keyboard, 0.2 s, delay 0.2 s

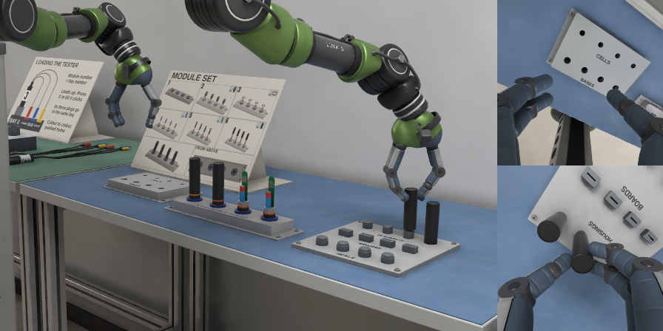R 308 293 1249, 0 100 0, -100 0 -5, 15, tips 0 -16 145, 12 17 146, -12 15 146. L -267 221 1630, 0 100 1, 96 1 -29, 60, tips 0 39 146, 12 -38 147, -12 -38 147. Base. Camera 388, 0 20 98, 100 -2 0

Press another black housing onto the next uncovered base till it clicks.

R> a39 r14 w12 x15 thumb 0 1 -1
